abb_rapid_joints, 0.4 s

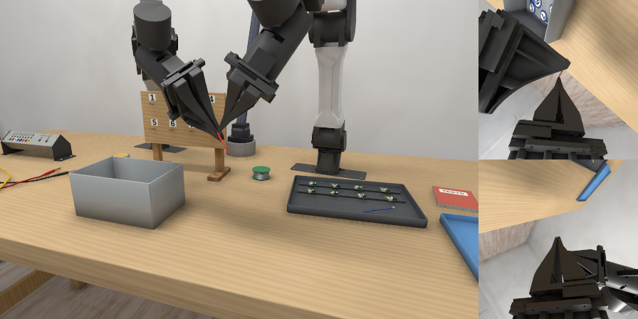R joints 42 45 49 34 61 14, 439 172 1007, 18 82 -54, -73 48 49, 2. L joints 2 14 82 56 66 32, 461 193 1026, 42 -42 -80, -27 79 -56, 0. Camera 876 430 1117, -86 -43 -29, -44 90 -1
T_ROB_R: MoveAbsJ [42.5,44.8,49.1,34.5,60.9,14.3], vmax, fine, tool0;
T_ROB_R: g_MoveTo 2.2;
T_ROB_L: MoveAbsJ [2.4,13.7,82.0,55.7,66.1,32.2], vmax, fine, tool0;
T_ROB_L: g_MoveTo 0.0;

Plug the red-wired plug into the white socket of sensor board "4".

T_ROB_R: MoveAbsJ [42.5,45.0,48.3,35.3,60.9,14.3], vmax, fine, tool0;
T_ROB_R: g_MoveTo 1.2;
